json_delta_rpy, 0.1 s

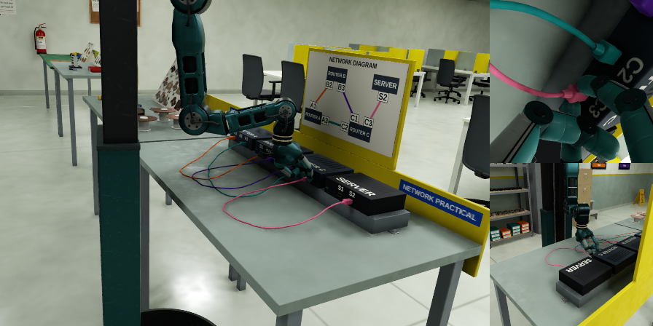R 442 -85 928, 64 11 -76, 75 15 65, 24, tips 0 30 107, 13 8 156, -13 8 156. Base. Camera -153 -1222 1369, 31 90 -30, 95 -31 7

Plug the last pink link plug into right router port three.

{"arm": {"grip": 0.06, "index": {"index_x": 8.5, "index_y": 5.2, "index_z": 2.6}, "middle": {"middle_x": -8.3, "middle_y": 4.9, "middle_z": 2.8}}}
